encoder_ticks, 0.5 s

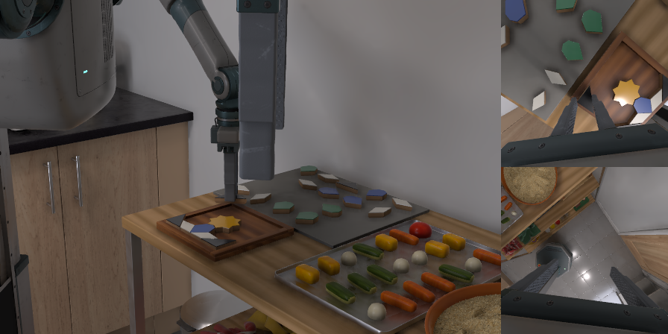R joints -2 120 8 124 118 -78 34, 404 -446 1331, 0 0 -100, 0 -100 0, 128. L joints 58 94 -111 122 56 -46 43, 257 534 913, 0 0 -100, 1 -100 0, 36. Torso joints 917. Base. Camera 445 -994 1487, -9 94 -32, 100 10 1
2021,3409,2143,3463,3389,1161,2437,128,2704,3113,783,3439,2684,1530,2536,36,917,0,0,2048

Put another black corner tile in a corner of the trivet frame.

2021,3409,2143,3463,3389,1161,2437,128,2686,3090,769,3417,2659,1557,2554,32,917,0,0,2048
